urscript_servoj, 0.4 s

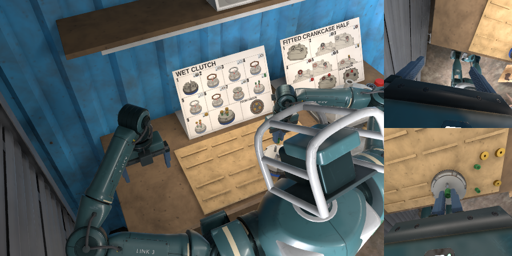R joints 96 48 -91 112 -85 92 -116, 420 -188 141, 0 -1 -100, 0 -100 1, 15. L joints 136 68 -97 110 -60 115 -131, 336 320 338, 0 -1 -100, 0 -100 1, 110. Torso joints 386. Base. Camera -271 389 1126, 65 -23 -73, -39 -92 -6
servoj([1.6814, 0.8434, -1.5833, 1.9559, -1.4789, 1.6138, -2.0231]) # right
rq_move(221) # right
servoj([2.3672, 1.1837, -1.7013, 1.9286, -1.0446, 2.0131, -2.2933]) # left
rq_move(0) # left
set_torso([0.386])
set_base([0.000, 0.000, 0.0000])

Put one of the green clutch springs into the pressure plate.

servoj([1.6660, 0.8325, -1.5907, 1.9537, -1.4950, 1.5964, -2.0158]) # right
rq_move(255) # right
